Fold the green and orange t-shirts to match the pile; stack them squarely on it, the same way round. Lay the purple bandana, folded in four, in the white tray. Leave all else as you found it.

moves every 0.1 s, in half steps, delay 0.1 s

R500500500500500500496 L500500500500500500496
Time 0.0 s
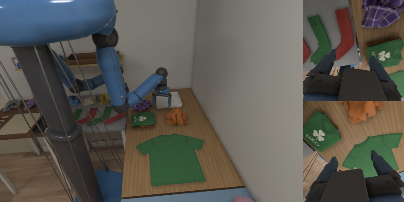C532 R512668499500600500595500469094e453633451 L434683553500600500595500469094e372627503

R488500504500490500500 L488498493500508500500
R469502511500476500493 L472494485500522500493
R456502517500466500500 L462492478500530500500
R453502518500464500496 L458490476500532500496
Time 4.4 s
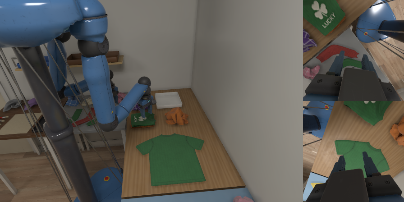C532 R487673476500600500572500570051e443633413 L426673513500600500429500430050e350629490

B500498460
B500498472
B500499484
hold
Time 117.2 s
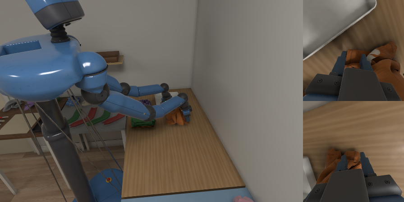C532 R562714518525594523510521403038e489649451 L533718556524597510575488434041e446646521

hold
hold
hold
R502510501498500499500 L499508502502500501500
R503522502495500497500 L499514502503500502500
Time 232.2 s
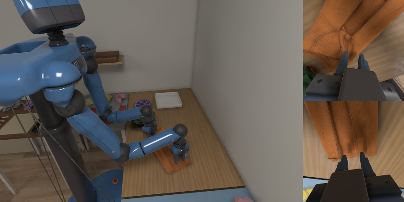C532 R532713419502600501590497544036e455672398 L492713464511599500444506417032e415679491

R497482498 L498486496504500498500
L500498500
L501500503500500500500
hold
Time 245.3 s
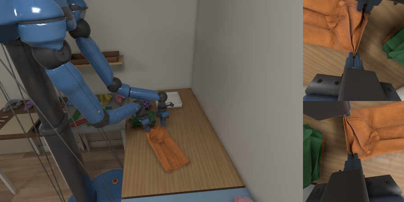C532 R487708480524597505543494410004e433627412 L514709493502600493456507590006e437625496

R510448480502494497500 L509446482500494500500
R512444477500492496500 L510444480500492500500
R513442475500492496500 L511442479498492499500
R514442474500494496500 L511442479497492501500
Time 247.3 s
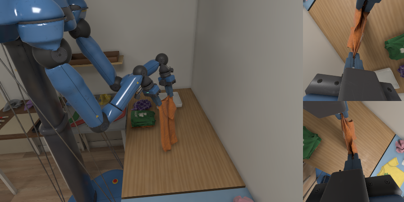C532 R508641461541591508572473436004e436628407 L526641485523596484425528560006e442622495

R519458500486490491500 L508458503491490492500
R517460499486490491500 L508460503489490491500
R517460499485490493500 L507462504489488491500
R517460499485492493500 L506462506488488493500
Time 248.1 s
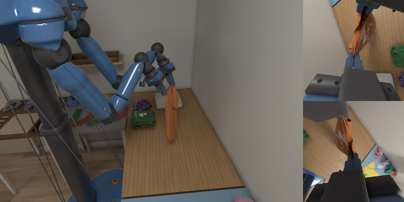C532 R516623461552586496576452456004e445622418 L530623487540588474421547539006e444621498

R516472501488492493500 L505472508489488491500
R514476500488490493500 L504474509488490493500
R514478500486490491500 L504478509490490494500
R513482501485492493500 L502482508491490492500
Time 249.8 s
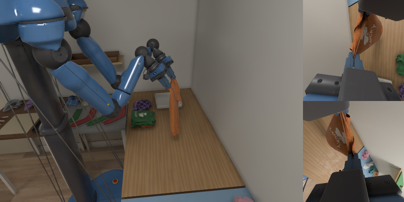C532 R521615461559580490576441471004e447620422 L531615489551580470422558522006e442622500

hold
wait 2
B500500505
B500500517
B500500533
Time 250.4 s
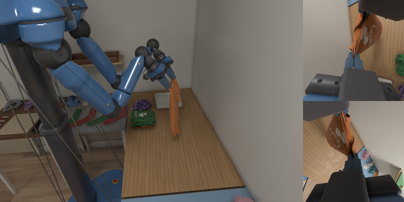C532 R521615463559580490576441472004e448620423 L530615491552581471421558521006e441622501

B500500548
B500500559
B500500565
B500500567
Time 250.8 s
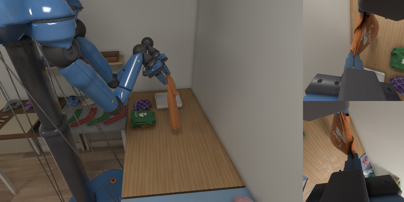C532 R516615483559580500579441484004e450620433 L521615512556581479419558509006e430622509

B500500565
B500500558
B500500548
B500500535
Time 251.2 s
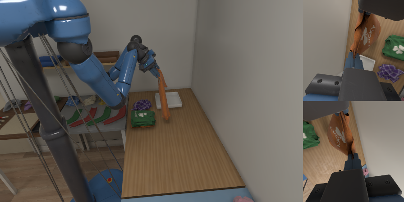C532 R505615506559580511581441499004e450620443 L504615536559580490419558493006e416622515

B500500519
hold
hold
hold
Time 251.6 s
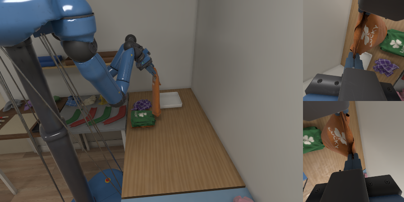C532 R502615512558580514581441503004e450620445 L499615541559580493419558489006e414622515

hold
hold
hold
hold
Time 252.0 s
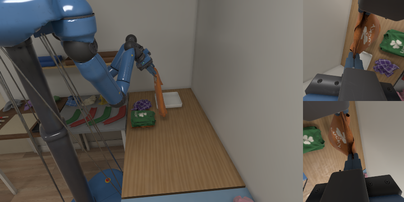C532 R502615511558580514581441503004e450620445 L500615541559581493419558489006e414622515

hold
hold
hold
hold
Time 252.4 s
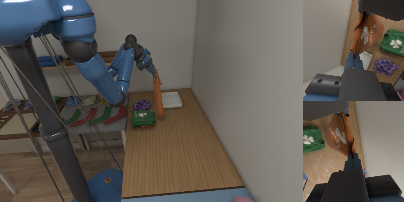C532 R502615511558580514581441503004e450620445 L500615541559580493419558489006e414622515

hold
hold
hold
hold
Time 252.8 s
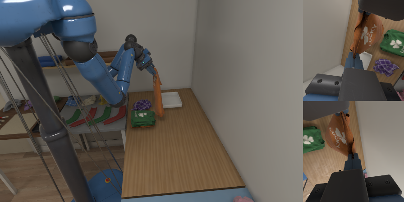C532 R502615511558580514581441503004e450620445 L500615541559580493419558489006e414622515

hold
hold
hold
hold
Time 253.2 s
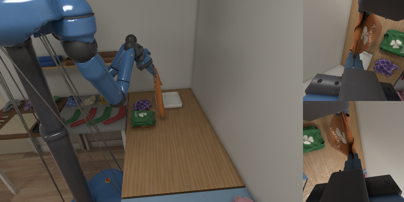C532 R502615511558580514581441503004e450620445 L500615541559580493419558489006e414622515

hold
hold
hold
hold
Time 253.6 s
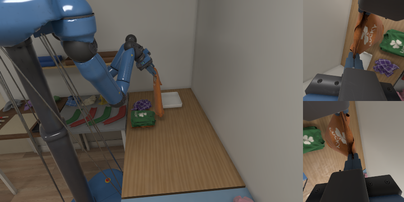C532 R502615511558580514581441503004e450620445 L500615541559580493419558489006e414622515

hold
hold
hold
hold
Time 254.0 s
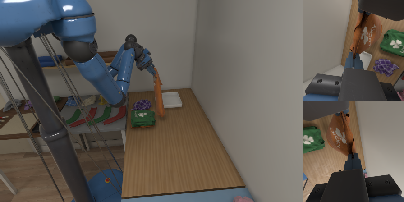C532 R502615511558580514581441503004e450620445 L500615541559580493419558489006e414622515

hold
hold
hold
hold
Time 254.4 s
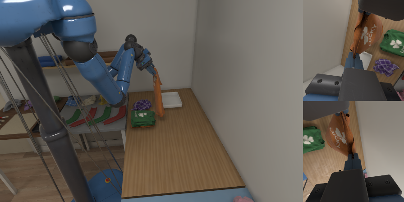C532 R502615511558580514581441503004e450620445 L500615541559580493419558489006e414622515

hold
R491500506 L491500506
R485502512500498500500 L483502513
R481504514 L480504513500498500500
R483506513499498502500 L481506512
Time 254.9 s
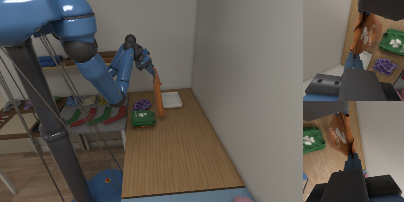C532 R501615513558580514581441503004e449620446 L498616542559581493419558489006e413622516

R484508511 L484508511501498503500
R486510510502498501500 L486508510
R489512507502498501500 L487510509
R492514505499498502500 L490512505
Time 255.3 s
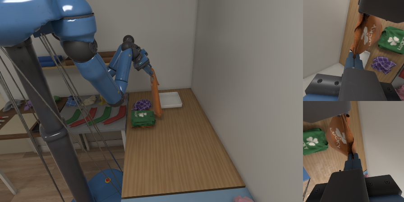C532 R497618516557581515581442504004e447620446 L494618545558581494419557488006e410624516

R493516503498498503500 L491514504501498503500
R493520503500498504500 L491520504
R493524503500498504500 L493526503499500502500
R494526501 L494526501498500503500
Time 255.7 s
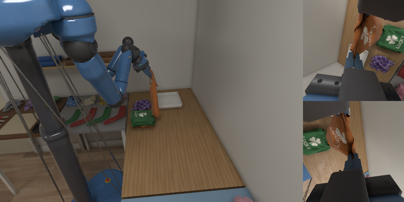C532 R495622517555582516583444505004e447621445 L492622546557582495418556488006e407625514

R494526498500500504500 L493524500
R493524500498500506500 L493522500501500503500
R488516500498498506500 L488518500501500503500
R485512498501498506500 L484512499501500503500
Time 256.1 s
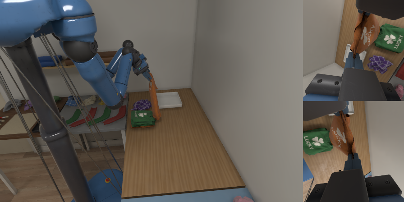C532 R494627517552584515584447506004e447622443 L491627546555583494417554488006e405626513

R481510497501498506500 L479508499500500504500
R476508497501498506500 L476508497
R473508497500500507500 L473510497501500503500
R472510499500500507500 L472510499501500503500
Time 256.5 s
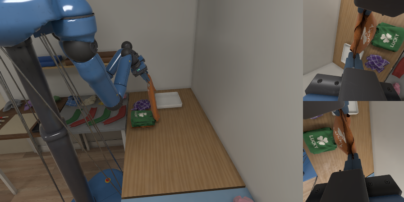C532 R489630516548586517587451506004e445623441 L486630545553585494415552488006e401627511

R472512499500498507500 L473512497
R473516497502498508500 L473514497500500504500
R472518496504498509500 L471516498
R472518496502498511500 L471518498501500503500
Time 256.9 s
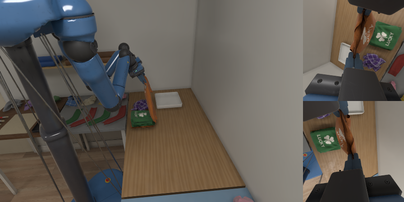C532 R483633516542589518590456506004e444624439 L480633545551586494414550488006e397628509

R470518495501498510500 L470520495502500504500
R468522494502498508500 L470520495501500506500
R469524497504498509500 L469522497
R472520496504500509500 L471520498501498503500
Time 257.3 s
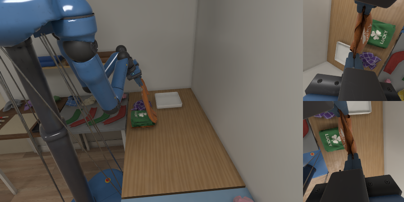C532 R476638515536591520592462507004e443625435 L473637544548587494413547488006e391630505

R482512498501500506500 L482512498
hold
R500500500
hold
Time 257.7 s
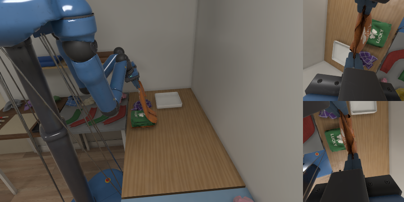C532 R473640515533592521593465507004e442626434 L470640544548588495413547488006e389630504

hold
hold
hold
hold
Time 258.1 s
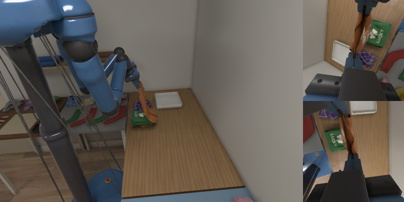C532 R473640515533592521593465507004e442626434 L470640544548588495412547488006e389630504

hold
L500500500
hold
R497500501499500502500 L497500501
R492498502500498504500 L492500502
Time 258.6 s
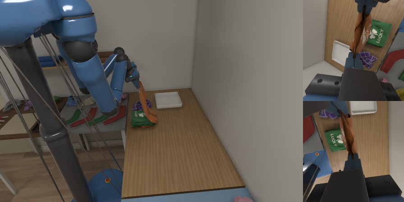C532 R473640515533592521593465507004e442626434 L470640544548588495412547488006e389630504

R486498503501498506500 L486498503501500503500
R485500502 L485498502
R485500502501500506500 L485500502
R484500499 L483500501499500502500
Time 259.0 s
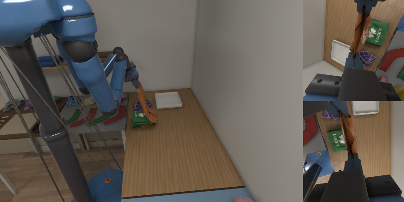C532 R470640515530593522594468507004e442626434 L467640544546588495412546488006e388630503

R484502499501498506500 L481502500
R481508500500498507500 L482508498501500503500
R479516499502500508500 L479516499501500506500
R478524498503500507500 L478522498503500507500
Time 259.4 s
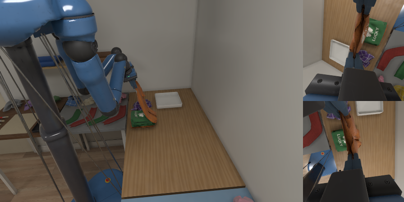C532 R467641515526594523596472508004e441626434 L464641544545589495411545488006e387630502

R481522497501498506500 L482522498
R489512498
R498502499 L497502501
hold
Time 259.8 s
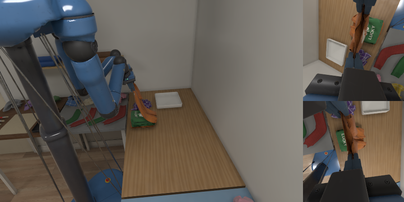C532 R463645515522594524597475508004e441627431 L460645544543590496410542488006e384631499

hold
hold
hold
hold
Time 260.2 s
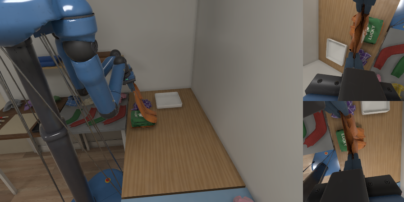C532 R464645515522594524597475508004e441627431 L460645544543590496410542488006e384631499

hold
hold
hold
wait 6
R488512497501500503500 L488512497501500503500
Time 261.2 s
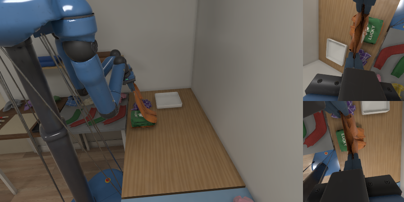C532 R463645515522594524597475508004e441627431 L460645544543590496410542488006e384631499

R475526494500500507500 L475526494
R472532492502498508500 L472530492502500504500
R475530491502498508500 L475528491501500506500
R481530493502500508500 L481530493501500506500
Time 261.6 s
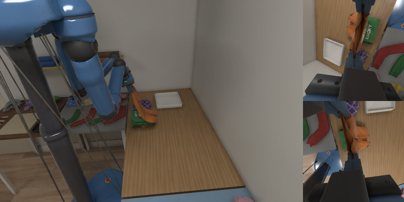C532 R459649514519595525597479508004e440628428 L456649543541591497409540489006e380631496

R484532495500500507500 L484532495501500506500
R488532497500498507500 L488532497501500506500
R488532497 L489532498500500507500
R490532496501500503500 L490532496500500507500
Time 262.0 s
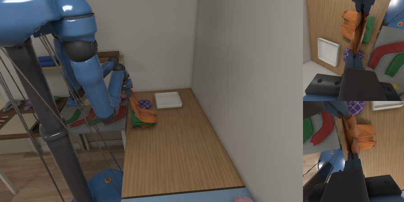C532 R456656513513596525598484509004e439629424 L452656542537593498408536489006e376631492

R490532496502500504500 L492532497500500507500
R493530496 L493530496499500509500
R498526496501498503500 L497526498499500509500
R503522499500498504500 L502520501500500507500
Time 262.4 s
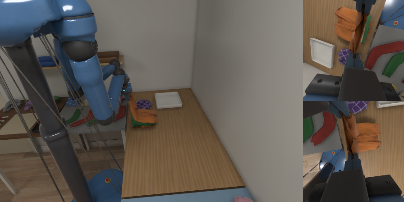C532 R454664512511596526599486509004e439629420 L451664541531595497405531489006e375631492

R507518500498500503500 L507516500497500508500
R514516500 L514516500497500508500
R519512500497500501500 L518514502499500509500
R521512501496500502500 L522512502499500509500
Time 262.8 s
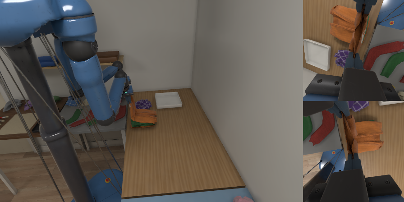C532 R456668512509596525599488509004e439629420 L453668541524597496404524489006e379631495

R523514501496500502500 L524512499496500510500
R528514501495500504500 L526514500498500511500
R528514501497500505500 L528514501498500511500
R529514502497500508500 L529514502497500512500
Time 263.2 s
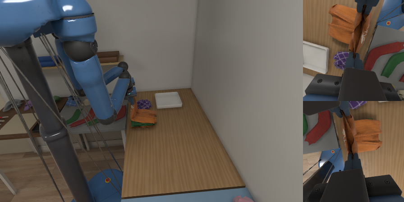C532 R462672512507597522599491510004e441629423 L458672541517598494402516488006e386631500

R532514501497500508500 L531514503497502512500
R532516501496498507500 L534516503498502511500
R532518501496498507500 L532518501498500511500
R532520501496500510500 L529518502499500513500
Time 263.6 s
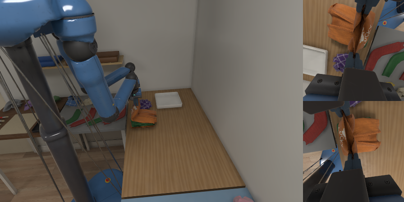C532 R469675513502598520599496511004e444628426 L466675542508599492401507489006e395629505

R529522502497500512500 L529520502499500516500
R528524501499498513500 L529522502499500516500
R528524501499498513500 L528524501499500516500
R528528501498498515500 L528528501499500516500
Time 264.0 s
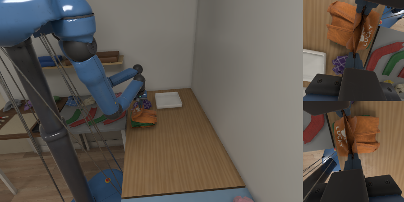C532 R475681513492598518599506511004e448626430 L472680542495599491401494489005e406626510

R525526502497500512500 L527528503500502514500
R514516500498500506500 L515516502499502509500
hold
hold
